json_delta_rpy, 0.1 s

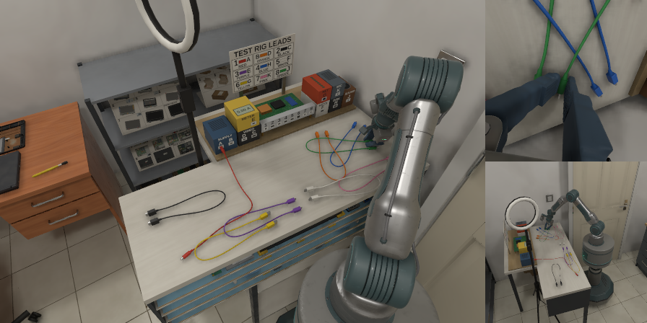R 494 -461 11, 33 -16 -93, 85 -37 36, 12. Base. Camera -101 351 873, 63 -27 -73, -45 -89 -6

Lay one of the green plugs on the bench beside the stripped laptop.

{"arm": {"grip": 0.14}}
